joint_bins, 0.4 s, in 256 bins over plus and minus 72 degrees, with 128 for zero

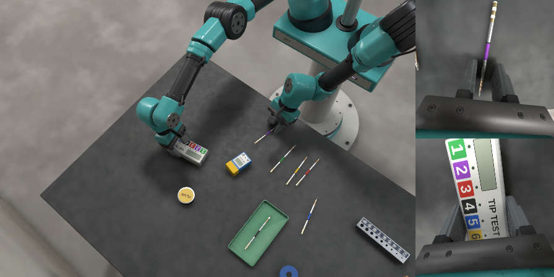R joints -3 68 41 7 74 -97, 819 -173 874, -6 45 -89, 99 14 0, 61. L joints -13 40 133 -129 23 123, 554 46 869, 42 -10 -90, -22 -98 0, 26. Camera 1195 343 2210, -31 -31 -90, -62 78 -5

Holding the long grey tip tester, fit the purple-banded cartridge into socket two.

128 128 128 128 128 128 125 128 128 128 129 128 128 1
